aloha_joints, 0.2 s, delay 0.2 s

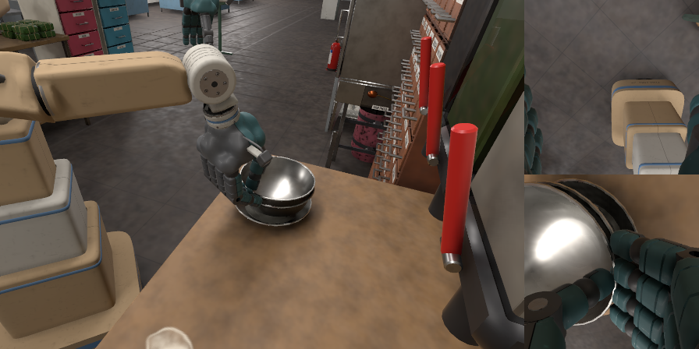R joints 13 38 79 -137 75 -17, 545 -471 96, 31 8 -95, -92 -22 -32, 0, tips 0 -10 179, 43 9 183, 14 9 183, -14 9 183, -43 9 183. L joints 50 13 59 15 -107 98, 653 241 225, 0 0 -100, 0 -100 0, 156, tips 0 97 180, 43 -93 183, 14 -93 183, -14 -93 183, -43 -93 183. Torso joints 681. Camera 331 -955 497, 37 73 -57, 91 -42 6
[0.869, 0.232, 1.024, 0.267, -1.863, 1.704, 1.00, 0.000, 0.097, 0.180, 0.043, -0.093, 0.183, 0.014, -0.093, 0.183, -0.014, -0.093, 0.183, -0.043, -0.093, 0.183, 0.225, 0.656, 1.373, -2.397, 1.308, -0.300, 0.00, 0.000, -0.010, 0.179, 0.043, 0.009, 0.183, 0.014, 0.009, 0.183, -0.014, 0.009, 0.183, -0.043, 0.009, 0.183, 0.681]

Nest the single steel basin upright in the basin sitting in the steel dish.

[0.870, 0.232, 1.022, 0.266, -1.862, 1.704, 1.00, 0.000, 0.097, 0.180, 0.043, -0.093, 0.183, 0.014, -0.093, 0.183, -0.014, -0.093, 0.183, -0.043, -0.093, 0.183, 0.227, 0.642, 1.343, -2.406, 1.284, -0.318, 0.00, 0.000, 0.009, 0.169, 0.043, 0.002, 0.180, 0.014, 0.001, 0.180, -0.014, 0.001, 0.180, -0.043, 0.002, 0.180, 0.681]
